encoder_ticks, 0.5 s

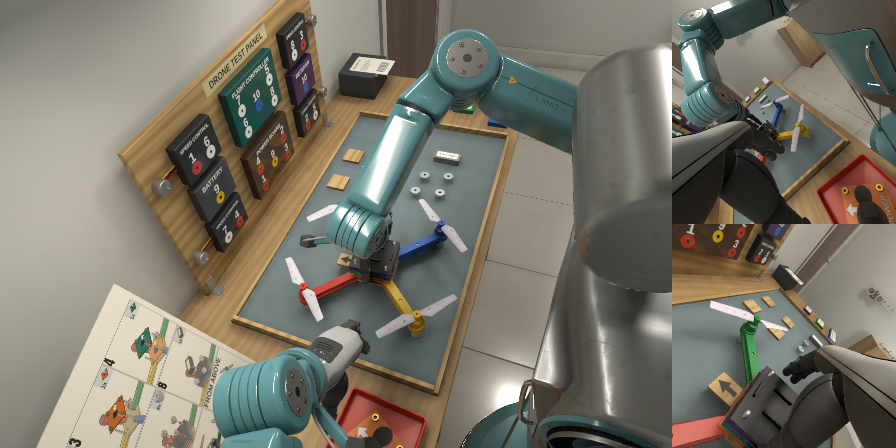R joints 127 2 -119 96 103 -98 165, 487 -85 84, -1 -1 -100, 15 -99 1, 96, tips 16 -12 123, 24 106 124, 6 106 125. L joints 128 71 -99 128 123 -64 -32, 395 194 182, 0 0 -100, -8 100 0, 96, tips 15 12 123, 21 -104 125, 4 -106 125. Torso joints 171. Base. Camera 234 378 778, 38 -54 -75, -88 -47 -11
3498,2073,696,3137,3218,927,3922,96,16,-12,123,24,106,124,6,106,125,3508,2857,925,3507,3442,1325,1688,96,15,12,123,21,-104,125,4,-106,125,171,0,0,2048

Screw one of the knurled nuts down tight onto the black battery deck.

3588,2198,703,3308,3126,961,3768,76,16,5,124,24,89,126,6,94,125,3509,2856,926,3508,3443,1325,1690,96,15,12,123,21,-105,124,4,-105,125,170,0,0,2048
